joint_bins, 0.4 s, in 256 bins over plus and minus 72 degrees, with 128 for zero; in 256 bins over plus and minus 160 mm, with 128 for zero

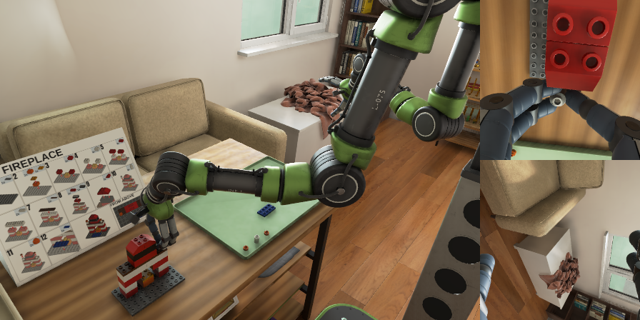R joints 25 -5 115 0 -89 -13, 538 -410 270, 84 -23 -50, 51 -4 86, 126, tips 0 -75 146, 12 74 147, -12 74 147. L joints 39 4 88 24 -63 136, 453 480 112, -6 1 -100, 100 1 -6, 4, tips 0 13 145, 12 -6 145, -12 -10 146. Torso joints 747. Base. Camera -146 858 751, 58 -64 -50, -72 -69 4

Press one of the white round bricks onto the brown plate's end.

128 128 128 128 128 128 255 128 128 128 128 128 128 128 128 128 128 128 125 129 130 127 0 128 125 127 128 130 127 128 129 127 128 128 128 128
